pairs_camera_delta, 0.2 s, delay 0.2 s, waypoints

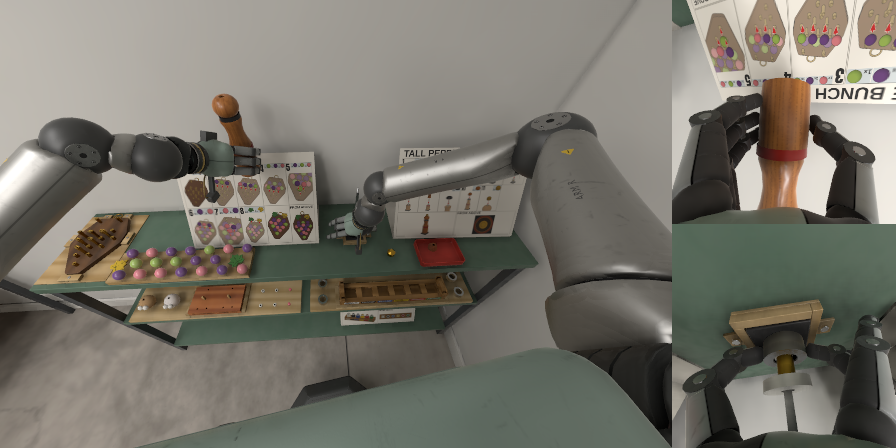R 61 25 789, -10 24 97, -100 -2 -10, 42, tips 0 -29 129, 23 87 141, 0 30 130, -23 79 145. L -242 -173 587, 25 -27 93, -96 -22 19, 52, tips 0 36 145, 23 -32 147, 0 -34 146, -23 -30 147. Base. Camera 635, 0 -65 -76

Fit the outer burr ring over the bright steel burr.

R: position x=-2 y=+0 z=-1 rotation rx=-0.1 ry=-0.1 rz=+0.0 grip=+8 thumb thumb_x=+0 thumb_y=-4 thumb_z=+1 index index_x=+0 index_y=+2 index_z=-1 middle middle_x=+0 middle_y=+4 middle_z=+3 ring ring_x=+0 ring_y=+0 ring_z=+0 | L: position x=-1 y=+0 z=+0 rotation rx=+0.0 ry=-0.3 rz=-0.3 grip=-15 thumb thumb_x=+0 thumb_y=-28 thumb_z=-8 index index_x=+0 index_y=+15 index_z=-3 middle middle_x=+0 middle_y=+17 middle_z=-4 ring ring_x=+0 ring_y=+13 ring_z=-3 | base forward=+0 left=+0 turn_left=+0.1
